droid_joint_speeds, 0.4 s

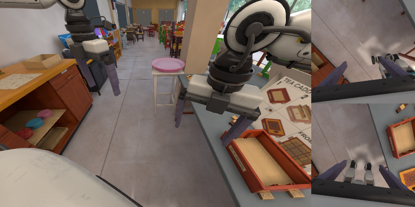R joints 109 14 -85 99 -70 96 -93, 372 1 266, 0 0 -100, 0 -100 0, 128. L joints -6 125 19 107 126 -90 24, 367 384 317, 0 0 -100, 0 -100 0, 128. Torso joints 361. Base. Head 27 41. Camera 145 39 539, 67 34 -65, 45 -89 0

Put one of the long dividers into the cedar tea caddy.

[0.00, 0.00, 0.00, 0.00, 0.00, 0.00, 0.00, 0.00, 0.00, 0.00, 0.00, 0.00, 0.00, 0.00, 0.00, 0.00, 0.000, 0.183, -0.017, -0.467, 0.00, 0.00]
